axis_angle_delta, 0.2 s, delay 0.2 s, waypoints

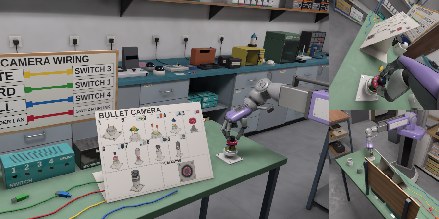R 619 -217 98, 0 -1 -100, 75 66 -1, 26, tips 15 26 122, 24 68 123, 6 68 122, -8 32 78, -18 32 70. Base. Camera 300 890 604, 47 -81 -35, -85 -53 8

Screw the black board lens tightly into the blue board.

position: 0.0 0.0 0.1; rotation: 0.02 0.01 1.00 54.6; thumb: -0.1 0.0 0.0; index: 0.0 -0.1 0.0; middle: 0.0 -0.2 0.0; ring: 0.0 0.0 0.0; little: 0.0 0.0 0.0
base: 0.0 0.0 0.0
